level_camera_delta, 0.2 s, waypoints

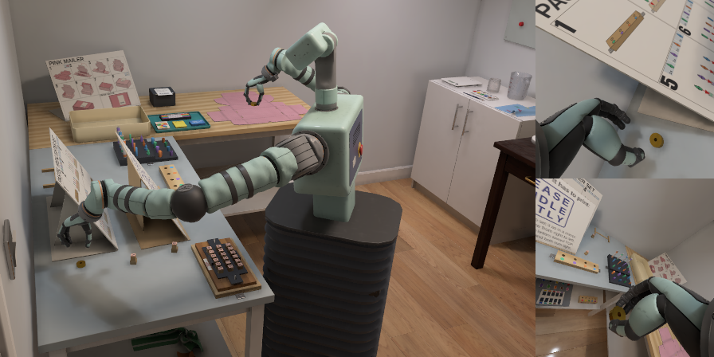R -19 668 2018, 0 100 0, -95 0 31, 18, tips 13 22 104, 20 53 106, 5 53 105. L -497 882 1315, 1 100 0, 99 -1 -12, 42, tips 13 -12 105, 20 -66 105, 5 -66 105. Base. Camera 970, 2 44 90, 100 -5 0

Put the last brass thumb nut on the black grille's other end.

R500500500500500500486t501517495i498490496m500493497 L496526510500501501495t500497500i500502500m500501500 B500500500
